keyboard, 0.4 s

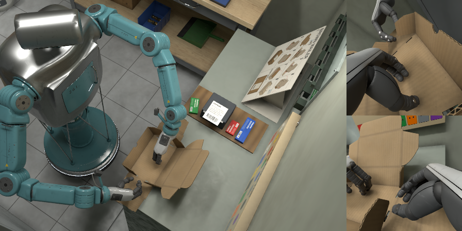R -53 1326 393, 40 60 70, 87 0 -49, 17, tips 16 31 125, 21 62 125, 4 63 125. L 51 1342 524, 4 100 -1, 40 -1 92, 44, tips 15 -17 124, 21 -77 125, 4 -76 125. Base. Camera 2209, 7 88 47, 100 -8 0

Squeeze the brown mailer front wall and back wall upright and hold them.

R> a1 s3 L> z4 thumb 0 -4 -1 index 1 12 1 middle 0 2 -1
